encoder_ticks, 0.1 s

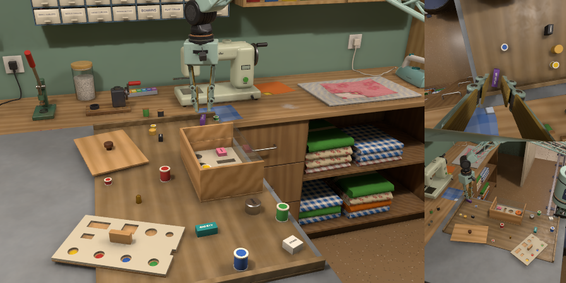R joints 62 63 64 0 55 -134, 492 -882 83, 0 2 -100, 95 -32 -1, 32. Torso joints 238. Camera 826 509 622, -23 -87 -44, -97 26 0
2759,2759,2777,2052,2669,521,32,238

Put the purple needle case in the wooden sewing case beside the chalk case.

2757,2755,2793,2049,2643,524,32,238
